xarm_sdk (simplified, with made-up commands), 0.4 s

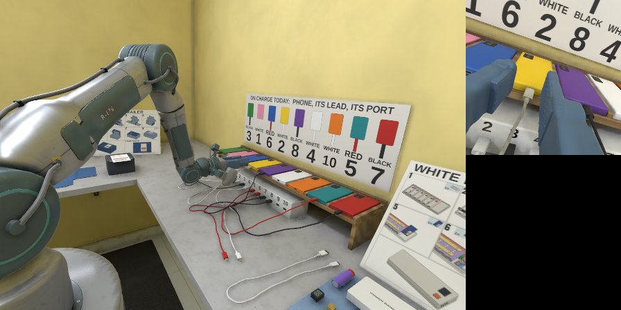R 523 576 134, 94 35 -2, 35 -93 4, 30. Base. Camera 275 -291 426, 21 94 -28, 98 -21 4
arm.set_servo_cartesian([522.7, 576.3, 133.6, 120.0, -87.4, 80.7])
arm.set_gripper_position(279)
base.move(0.0, 0.0, 0.0)

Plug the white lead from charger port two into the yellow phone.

arm.set_servo_cartesian([524.5, 575.2, 133.7, 120.8, -87.4, 79.9])
